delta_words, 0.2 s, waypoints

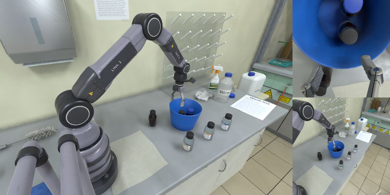R 173 416 660, 0 100 0, 61 0 -79, 62. Camera 591, 0 51 86, 100 0 0

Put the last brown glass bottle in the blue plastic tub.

R left 51 up 4 away 3 tipnear 1 ccw 1
